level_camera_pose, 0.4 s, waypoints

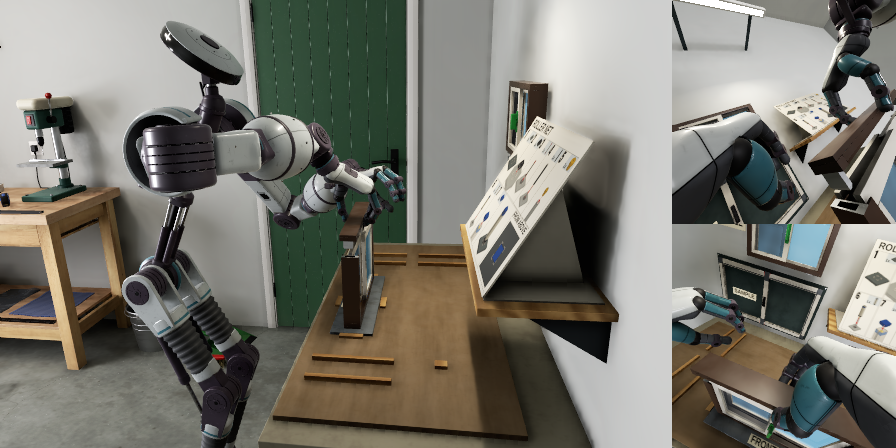R 40 381 1350, -2 95 30, 99 7 -13, 37, tips 21 30 153, 30 87 154, 6 87 154. L 157 384 1507, 49 65 -59, -41 76 50, 27, tips 21 -34 153, 30 -82 155, 6 -82 154. Base. Camera 653, -1 28 96, 100 4 0
R510595587498595530599507487037t500500500i500500500m500500500 L539596627549565441459576550027t500500500i500500500m500500500 B500500500

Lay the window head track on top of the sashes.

R511597587500595530599505486022t503534489i499477494m500486495 Li500500499
